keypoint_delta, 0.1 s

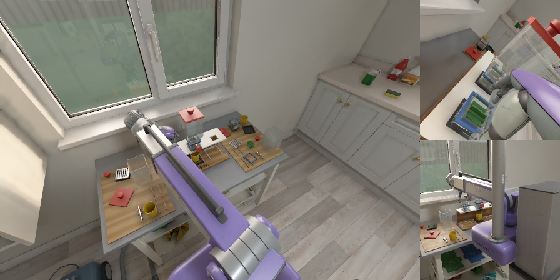R -208 627 603, 3 100 -2, 87 -1 50, 72, tips 15 -2 122, 20 98 121, 5 71 119, -8 32 78, -18 32 71. Base. Camera 874, 0 71 71, 100 0 0

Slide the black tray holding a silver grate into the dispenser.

R500500500506500503495500497t500493500i496505498m501467474r500500500l500501500 B500500500
